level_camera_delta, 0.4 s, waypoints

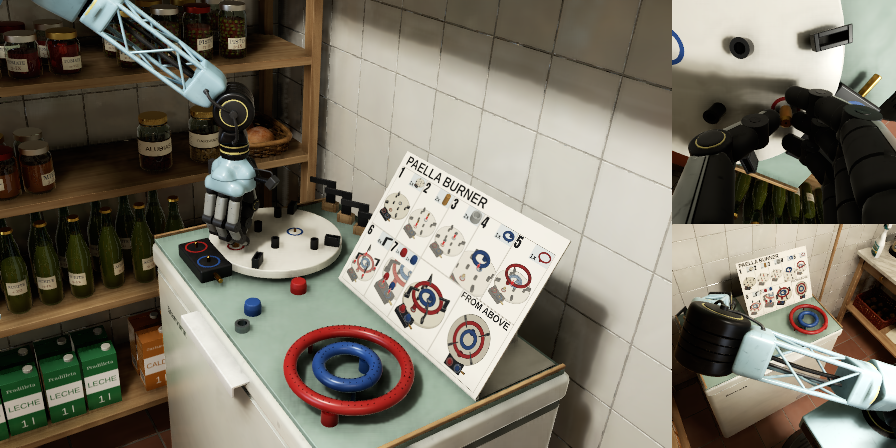R -178 696 1280, 0 100 0, -50 0 -87, 11, tips 0 -16 176, 30 10 176, 0 18 179, -30 9 176. Base. Camera 1623, 2 46 89, 100 -5 0

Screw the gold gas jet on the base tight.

R499500499500508500489t500503499i500502501m500495498r500501500 B500500500
